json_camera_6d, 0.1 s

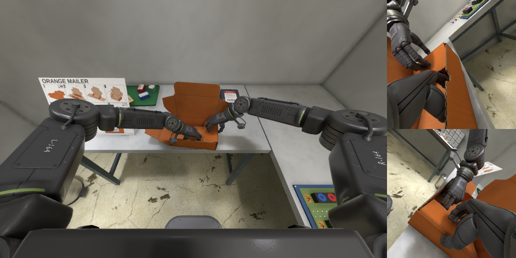R 107 10 661, -2 62 79, -99 -11 6, 37, tips 13 15 104, 18 64 105, 4 64 104, -11 64 102, -23 66 92. L -8 69 692, 1 63 78, -98 16 -12, 51, tips 12 -7 104, 20 -71 105, 5 -71 105, -8 -33 55, -18 -33 50. Base. Head 0 52. Camera 1450, 0 -62 -78
{"right": {"position": [0.107, 0.010, 0.661], "rotation": [-0.122, 0.780, -0.614, -0.992, -0.108, 0.060], "gripper": 0.037, "thumb": [0.013, 0.015, 0.104], "index": [0.018, 0.064, 0.105], "middle": [0.004, 0.064, 0.104], "ring": [-0.011, 0.064, 0.102], "little": [-0.023, 0.066, 0.092]}, "left": {"position": [-0.008, 0.069, 0.692], "rotation": [0.207, 0.762, -0.614, -0.978, 0.165, -0.125], "gripper": 0.051, "thumb": [0.012, -0.007, 0.104], "index": [0.020, -0.071, 0.105], "middle": [0.005, -0.071, 0.105], "ring": [-0.008, -0.033, 0.055], "little": [-0.018, -0.033, 0.050]}, "base": [0.000, 0.000, 0.000], "head": [-0.001, 0.900]}

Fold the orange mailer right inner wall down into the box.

{"right": {"position": [0.108, 0.020, 0.674], "rotation": [-0.119, 0.779, -0.616, -0.993, -0.092, 0.075], "gripper": 0.036, "thumb": [0.013, 0.015, 0.104], "index": [0.018, 0.065, 0.106], "middle": [0.003, 0.063, 0.105], "ring": [-0.010, 0.064, 0.102], "little": [-0.024, 0.066, 0.092]}, "left": {"position": [-0.012, 0.076, 0.700], "rotation": [0.215, 0.766, -0.606, -0.977, 0.169, -0.134], "gripper": 0.061, "thumb": [0.015, -0.001, 0.103], "index": [0.019, -0.073, 0.105], "middle": [0.005, -0.077, 0.107], "ring": [-0.008, -0.033, 0.055], "little": [-0.018, -0.033, 0.050]}, "base": [0.000, 0.000, 0.000], "head": [0.000, 0.899]}
